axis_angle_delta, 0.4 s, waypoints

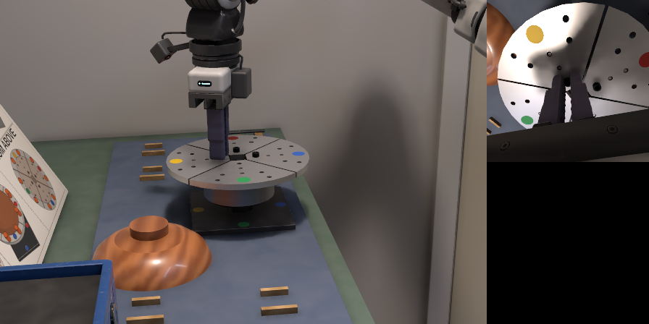R 685 -1 110, 0 1 -100, -18 -98 -1, 8. Camera 589 959 446, 6 -94 -35, -100 -6 -3

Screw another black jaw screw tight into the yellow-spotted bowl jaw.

position: -0.1 -0.1 0.1; rotation: 0.00 0.01 -1.00 55.2; gripper: 0.0
